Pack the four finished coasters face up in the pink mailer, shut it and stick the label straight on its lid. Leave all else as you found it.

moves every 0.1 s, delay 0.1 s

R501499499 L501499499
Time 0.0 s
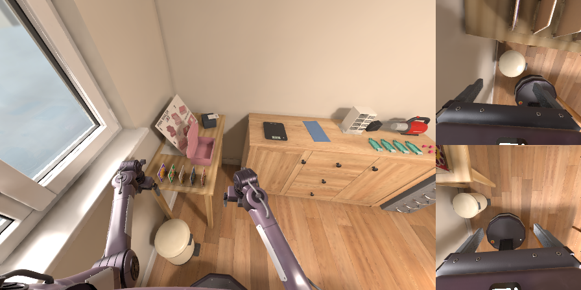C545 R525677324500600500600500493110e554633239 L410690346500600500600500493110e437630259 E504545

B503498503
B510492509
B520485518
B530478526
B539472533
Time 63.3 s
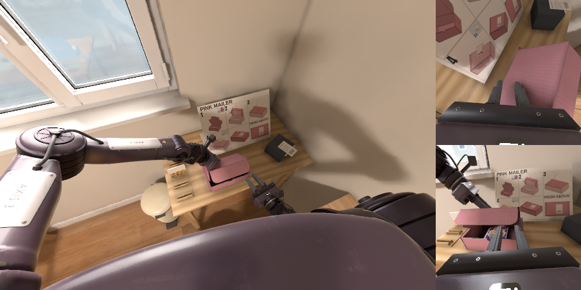C555 R534667320450521584586500551026e615596256 L499674348543582537565500424026e418571290 E486555

R442494489
R451501493500499500500
R464506498
R480512502e484516503
R491515506 L500501499
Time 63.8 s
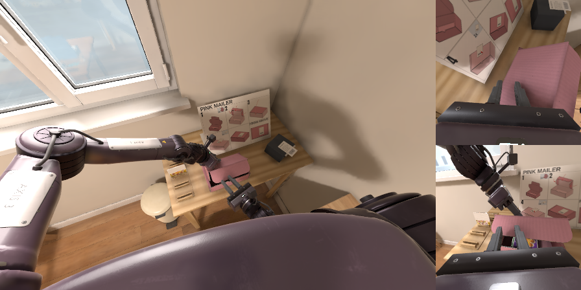C555 R507665316444524579581500558026e608607255 L500674347544582537565500424026e418571290 E486555

R496516507 L500502498
R497516506 L500502497
R497514506 L500502497
R497511507 L500502497
R497508507 L500502498
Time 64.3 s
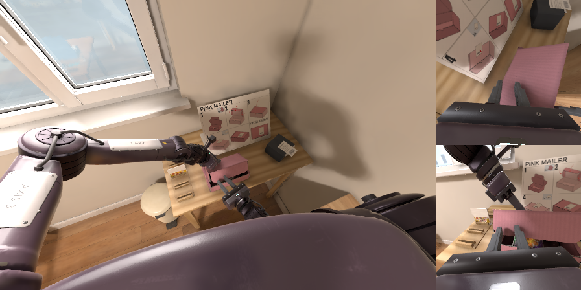C555 R504673319444524579581500558026e602612256 L500675347544582537565500424026e418572290 E486555

R497506506 L500502498
R498504503
R499502501
hold
R499500501
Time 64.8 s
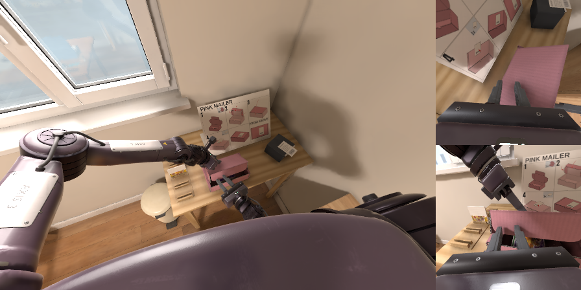C555 R503676322444524579581500558026e600613257 L500676347544582537565500424026e418572290 E486555

hold
hold
hold
R500503499 L500501498
R502506498500501500500 L500502497
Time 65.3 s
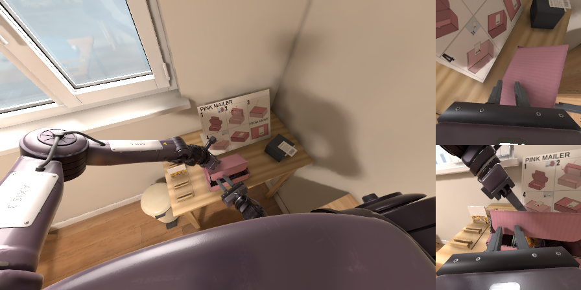C555 R503677322444524579581500558026e600613257 L500676346544582537565500424026e418572290 E486555

R502508497 L500504497
R502509497 L500504497
R501510496 L500505497
R501509496 L500505497
R502506496 L500506496e504501501
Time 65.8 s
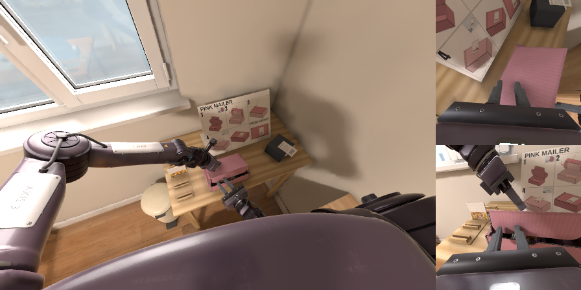C555 R504682320444524580582500557026e598615256 L501678345544582537565500424026e419574290 E486555

R502502494 L500506496
R504497488 L500505497
R509491482500500499510 L500504497
R522488478502499494500 L500504498
R536485480506498489500e527477501 L500505498e500509498
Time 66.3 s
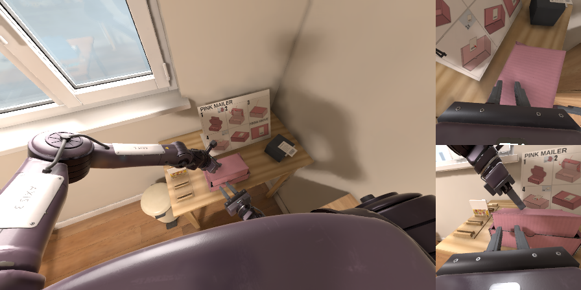C555 R508681314444525579582499558026e600614253 L501680344544582537565500424026e420574290 E486555

R546486496509497484500e529471509 L501507497e499512496
R553488513511497479500e528466514 L500508497e500511497
R555489521512496477500 L500507498
R556491521512496477500 L500507498
R556493519512497477500 L500506499
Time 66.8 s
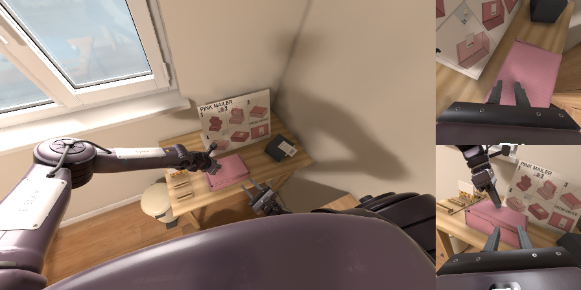C555 R536674317449530581570460559036e615597257 L501683344544582537565500424026e419578289 E486555

R556495518512497477500 L500506499
R557498518512496477500 L500504499
R557500518512496477500 L499502499
R557503517511497477500 L497496498
R557504516511497476500 L494488497500500500474
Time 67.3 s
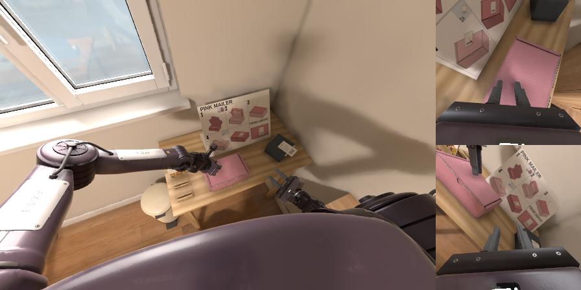C555 R568673327457532584539422549036e622582262 L501684343544582537565500424026e419580288 E486555

R557503516512497476500 L487478496
R556503515512496477500 L480474493
R557503515512496477500 L480478492e481482496
R554505517511497478500 L485485494
R540508527509498482500 L493493497
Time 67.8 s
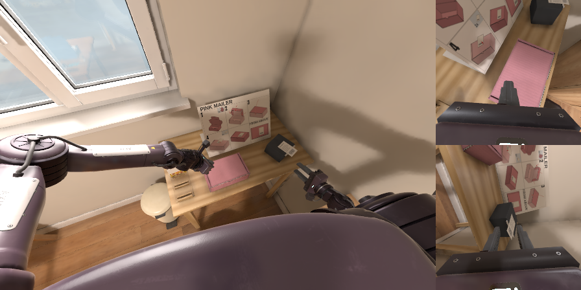C555 R600675336465530588496405531036e623581262 L493674341544582538565500424000e410572286 E486555

R523510536507499486500 L498498499
R506509533
R495507523501500498500e490513511
R494503511e494506508
hold
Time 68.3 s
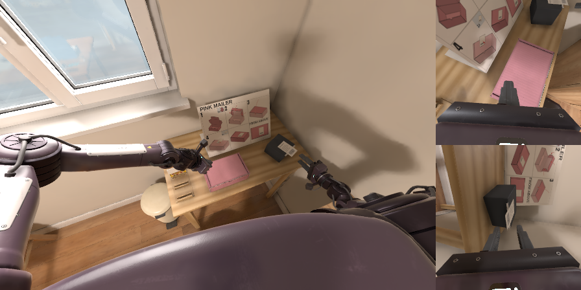C555 R607680351467528590479405522036e617590264 L492673340544582537565500424000e407570285 E486555

hold
hold
hold
hold
R498498500 L498500500
R498498499
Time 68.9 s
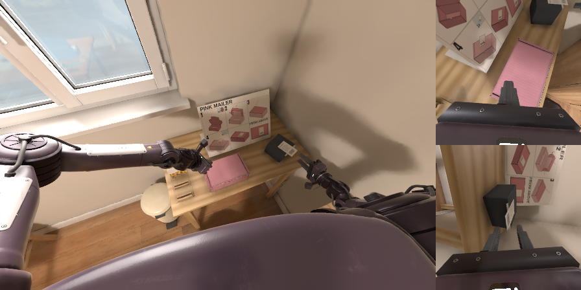C555 R608680352468529590479405523036e617591265 L492673340544582537565500424000e407570285 E486555

hold
hold
hold
R497500505
R494502512
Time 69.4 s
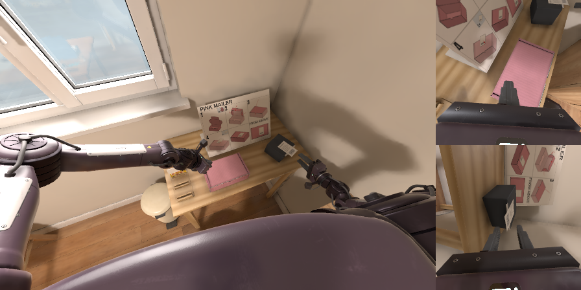C555 R607680352468529590479405523036e617591265 L491673340544582537565500424000e407570285 E486555

R492503517
R492504518
R492503517
R493502513500500500464
R496500507
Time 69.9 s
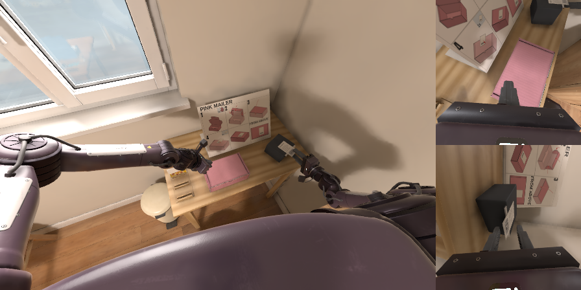C555 R603683362468528590479405522036e614595267 L491673340544582537565500424000e407570285 E486555

hold
hold
hold
hold
hold
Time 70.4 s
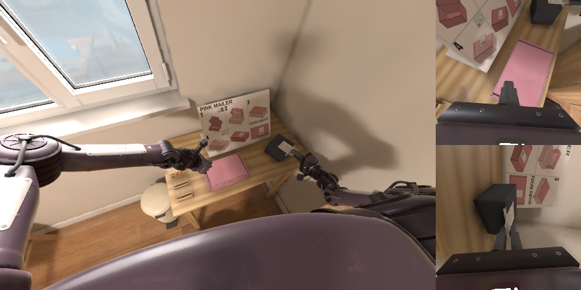C555 R603683363468528590479405523002e613596268 L491673340544582537565500424000e407570285 E486555

hold
R499497499
R499489499
R499480498
R497475495
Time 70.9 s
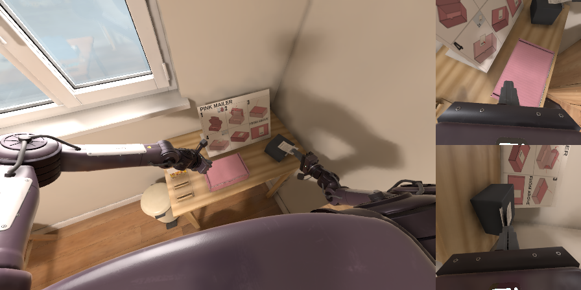C555 R603680363468528590479405523000e614594268 L491673340544582537565500424000e407570285 E486555

R493473491
R481478478500500500500
R468486465
R457491464500502500500
R449495470501504500500
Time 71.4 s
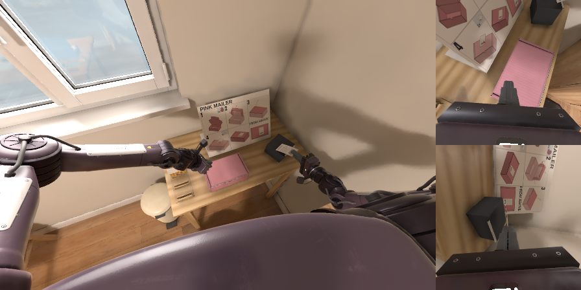C555 R592669352469529590479405523000e622579267 L491673340544582537565500424000e407570285 E486555

R444500478501506500500
R442504484500508500500
R441504487500508500500e484535499
R441504487500508500500e478540499
R441504487500508500500
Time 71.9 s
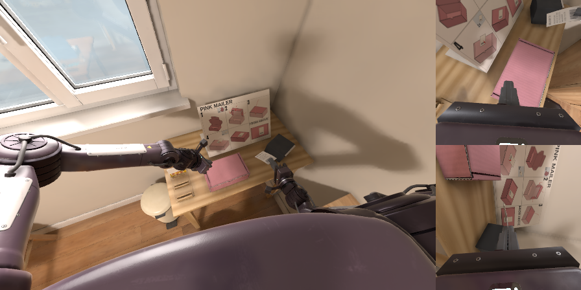C555 R561670342481529594482405526000e618589265 L491673340544582537565500424000e408570285 E486555

R441504487501508500500
R441503487501509500500
R441503487500509501500e449549476
R442504487500508501500e443545462
R446504487500507500500e438537458
